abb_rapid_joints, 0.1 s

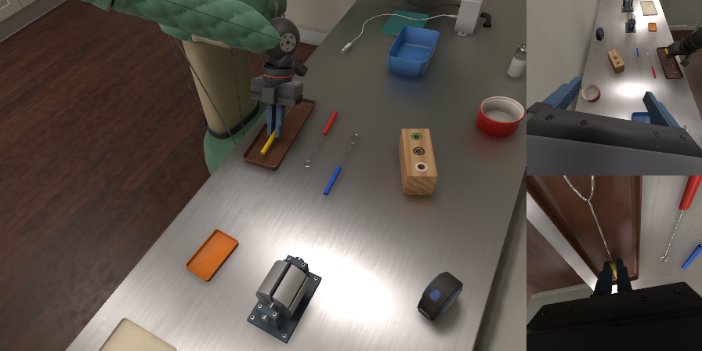R joints -29 126 16 134 -100 72 -38, 571 -436 31, 14 -40 -90, 97 23 5, 10. L joints 71 23 -38 99 -94 82 -27, 812 -34 309, 19 -78 -59, -97 -6 -23, 110. Torso joints 518. Camera 1070 -931 702, -49 42 -76, 76 64 -13
T_ROB_R: MoveAbsJ [-29.1,126.5,15.9,134.3,-99.5,72.3,-37.9], vmax, fine, tool0;
T_ROB_R: g_MoveTo 9.5;
T_ROB_L: MoveAbsJ [71.5,23.0,-38.3,99.2,-93.5,82.0,-27.1], vmax, fine, tool0;
T_ROB_L: g_MoveTo 110.0;
Set_torso [517.9];

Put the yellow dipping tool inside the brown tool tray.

T_ROB_R: MoveAbsJ [-30.1,126.5,15.8,134.3,-100.4,71.7,-37.2], vmax, fine, tool0;
T_ROB_R: g_MoveTo 0.4;
